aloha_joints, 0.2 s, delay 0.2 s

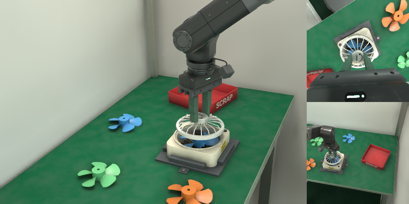R joints 2 36 92 0 52 -162, 527 -81 113, 1 0 -100, 35 94 1, 34. Torso joints 438. Camera 189 752 584, 45 -78 -43, -88 -47 -5
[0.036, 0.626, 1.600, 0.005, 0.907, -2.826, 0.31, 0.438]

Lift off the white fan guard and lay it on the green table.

[0.160, 0.593, 1.597, 0.005, 0.947, -2.170, 0.00, 0.438]
